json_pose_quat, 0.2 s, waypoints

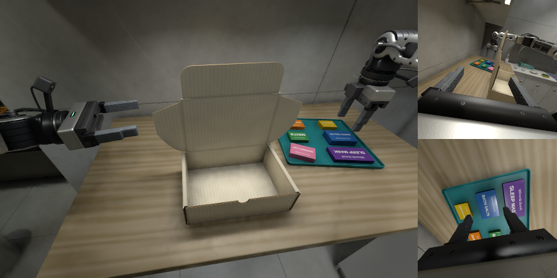R 549 -470 976, 0 0 -100, -99 12 0, 69. L 468 140 1067, 21 -98 0, -98 -21 0, 100. Base. Head -4 40. Camera 125 -6 1281, 76 -5 -64, -7 -100 0
{"right": {"position": [0.549, -0.470, 0.976], "rotation": [0.001, 0.662, -0.749, 0.002], "gripper": 0.069}, "left": {"position": [0.468, 0.140, 1.067], "rotation": [0.443, 0.550, -0.444, 0.550], "gripper": 0.100}, "base": [0.000, 0.000, 0.000], "head": [-0.071, 0.697]}

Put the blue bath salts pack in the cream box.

{"right": {"position": [0.550, -0.472, 0.946]}, "left": {"position": [0.468, 0.139, 1.067]}, "head": [-0.068, 0.697]}
